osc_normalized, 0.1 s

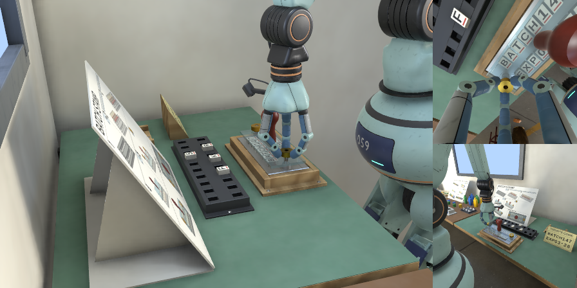R 324 73 895, 1 0 -100, -100 -5 -1, 21, tips 0 -17 146, 17 10 146, -17 9 146. Base. Camera 741 941 1307, -27 -88 -38, -95 32 -5

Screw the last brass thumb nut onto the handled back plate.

[0.000, -0.001, -0.010, 0.000, 0.000, -0.014, 0.91, 0.000, 0.000, 0.000, 0.000, 0.000, 0.000, 0.000, 0.000, 0.000, 0.000, 0.000, 0.000]
